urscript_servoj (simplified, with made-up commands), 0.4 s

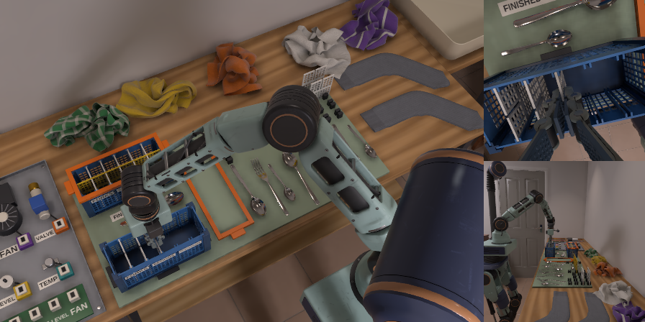R joints -22 47 35 93 -33 50 -109, 402 387 950, 0 0 -100, -1 -100 0, 2. Torso joints 432. Base. Camera -107 456 2134, 44 -27 -86, -49 -87 2
servoj([-0.3763, 0.8235, 0.6174, 1.6287, -0.5832, 0.8795, -1.9071])
rq_move(252)
set_torso([0.432])
set_base([0.000, 0.000, 0.0000])

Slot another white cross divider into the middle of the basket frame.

rq_move(211)
